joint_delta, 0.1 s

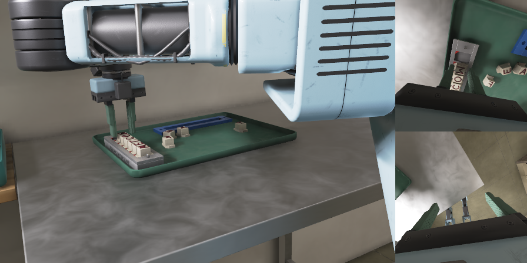R joints 153 38 -93 110 -58 97 -106, 406 -148 268, 0 0 -100, 0 -100 0, 110. L joints 127 80 -100 92 91 -88 -143, 464 542 55, 1 0 -100, 43 -90 0, 33. Torso joints 390. Base. Camera -366 417 263, 96 -5 -26, -7 -100 -5

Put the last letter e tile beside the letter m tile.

R499500500499500500499500 L509481514501505477560500 B500500500
